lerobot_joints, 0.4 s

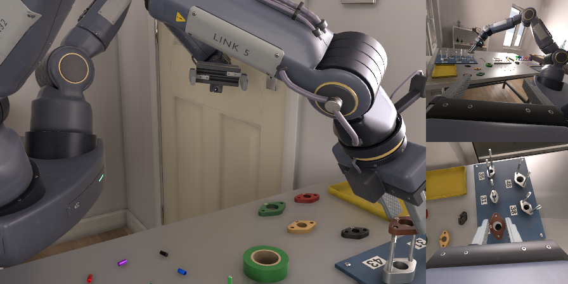R joints 6 46 -14 65 23 44 117, 690 -289 94, 48 30 -83, 54 -84 0, 34. L joints 41 32 9 100 50 90 48, 423 225 173, 9 -99 -7, -99 -10 11, 110. Torso joints 446. Camera 481 -809 344, -7 95 -29, 100 7 0
{"right_j1.pos": 5.5, "right_j2.pos": 46.0, "right_j3.pos": -13.6, "right_j4.pos": 64.5, "right_j5.pos": 23.1, "right_j6.pos": 43.9, "right_j7.pos": 116.6, "right_grip.pos": 31, "left_j1.pos": 41.4, "left_j2.pos": 32.4, "left_j3.pos": 9.5, "left_j4.pos": 99.8, "left_j5.pos": 50.5, "left_j6.pos": 89.8, "left_j7.pos": 47.7, "left_grip.pos": 100, "t1.pos": 445.5}

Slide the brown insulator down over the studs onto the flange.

{"right_j1.pos": 6.8, "right_j2.pos": 47.6, "right_j3.pos": -12.6, "right_j4.pos": 65.6, "right_j5.pos": 24.0, "right_j6.pos": 41.4, "right_j7.pos": 114.7, "right_grip.pos": 22, "left_j1.pos": 41.4, "left_j2.pos": 32.4, "left_j3.pos": 9.5, "left_j4.pos": 99.8, "left_j5.pos": 50.5, "left_j6.pos": 89.8, "left_j7.pos": 47.7, "left_grip.pos": 100, "t1.pos": 445.5}
